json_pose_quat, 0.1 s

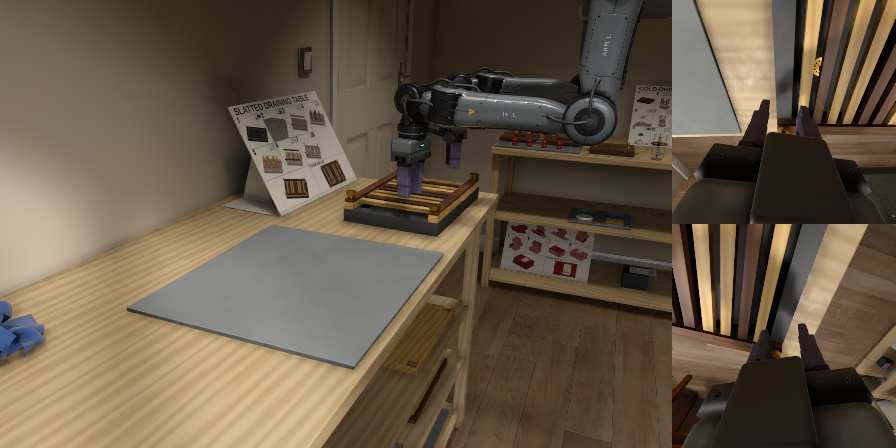R 362 -125 99, 0 0 -100, 33 -94 0, 40. L 411 201 99, 0 1 -100, -33 -94 -1, 40. Base. Camera 138 1503 469, 31 -89 -32, -94 -33 0
{"right": {"position": [0.362, -0.125, 0.099], "rotation": [0.000, 0.986, 0.167, -0.002], "gripper": 0.040}, "left": {"position": [0.411, 0.201, 0.099], "rotation": [0.003, -0.986, 0.166, 0.001], "gripper": 0.040}, "base": [0.000, 0.000, 0.000]}

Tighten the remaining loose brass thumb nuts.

{"right": {"position": [0.377, -0.128, 0.099], "rotation": [0.000, 0.933, 0.360, 0.001]}, "left": {"position": [0.425, 0.200, 0.099], "rotation": [0.001, -0.998, -0.063, 0.001]}}
